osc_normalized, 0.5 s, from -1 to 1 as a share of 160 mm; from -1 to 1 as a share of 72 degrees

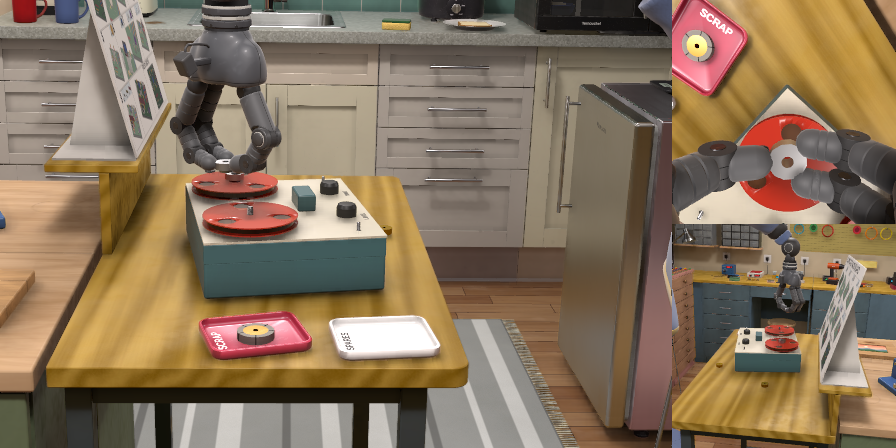R 740 127 167, 0 0 -100, 88 -48 0, 14, tips 0 -20 158, 15 18 160, -15 16 159. Base. Camera 355 1443 512, 18 -94 -29, -98 -19 2

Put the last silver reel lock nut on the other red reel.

[-0.108, -0.247, -0.025, -0.002, 0.000, 0.161, 0.99, 0.000, 0.000, 0.000, 0.000, 0.000, 0.000, 0.000, 0.000, 0.000, 0.000, 0.000, 0.000]
